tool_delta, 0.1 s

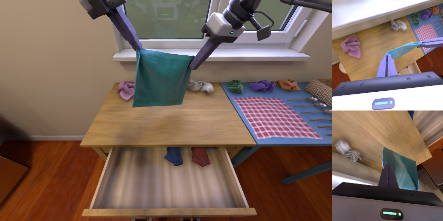R 110 192 439, -40 87 29, -79 -16 -59, 3. L -105 127 457, 39 88 26, 90 -30 -32, 4. Base. Head 0 45. Camera 1289, 0 71 71, 100 0 0

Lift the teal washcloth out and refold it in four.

R495495483499507503498 L496497509497495496496 B500500500
